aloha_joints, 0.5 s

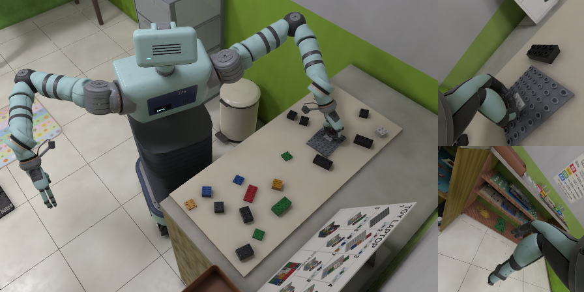R joints -56 50 66 134 107 -63 11, 263 -499 823, 0 0 -100, 100 0 0, 81, tips 13 -10 103, 18 89 104, 3 90 105. L joints 112 126 -109 121 -126 54 -143, 456 506 843, 1 0 -100, -93 -37 -1, 0, tips 15 -33 90, 16 -42 90, 5 -37 58. Torso joints 112. Base. Camera 1049 -216 1892, -55 24 -80, 41 91 0
[1.954, 2.200, -1.894, 2.107, -2.206, 0.942, -2.492, 0.00, 0.015, -0.033, 0.090, 0.016, -0.042, 0.090, 0.005, -0.037, 0.058, -0.976, 0.878, 1.146, 2.333, 1.864, -1.096, 0.190, 1.00, 0.013, -0.010, 0.103, 0.018, 0.089, 0.104, 0.003, 0.090, 0.105, 0.112, 0.000, 0.000, 0.000]

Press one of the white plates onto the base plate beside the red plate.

[1.933, 2.174, -1.934, 2.095, -2.233, 0.888, -2.433, 0.00, 0.018, -0.052, 0.078, 0.020, -0.026, 0.078, 0.005, -0.037, 0.055, -0.977, 0.886, 1.150, 2.336, 1.860, -1.096, 0.204, 1.00, 0.013, -0.010, 0.103, 0.018, 0.089, 0.104, 0.003, 0.090, 0.105, 0.110, 0.000, 0.000, 0.000]
